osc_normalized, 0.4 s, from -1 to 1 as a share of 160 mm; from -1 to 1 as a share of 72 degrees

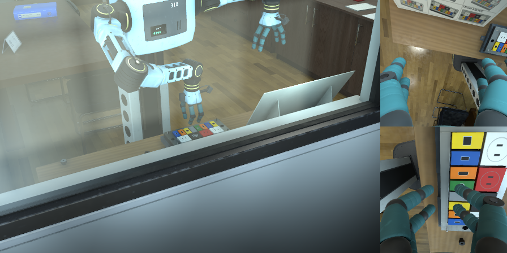R 250 15 81, -5 0 -100, 98 -17 -5, 31, tips 18 -22 131, 19 24 131, -19 24 131, -19 -22 131. L 322 361 337, 0 0 -100, 0 -100 0, 112, tips 19 66 131, 19 -66 131, -19 -66 131, -19 66 131. Base. Camera 1537 -896 966, -71 49 -51, 59 81 -3

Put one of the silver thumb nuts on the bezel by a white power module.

[0.010, -0.024, 0.016, 0.000, 0.000, -0.004, 0.49, 0.000, 0.000, 0.000, 0.000, 0.000, 0.000, 0.000, 0.000, 0.000, 0.000, 0.000, 0.000, 0.000, 0.000, 0.000, 0.000, 0.000, 0.000, -1.00, 0.000, 0.000, 0.000, 0.000, 0.000, 0.000, 0.000, 0.000, 0.000, 0.000, 0.000, 0.000, 0.000, 0.000, 0.000]
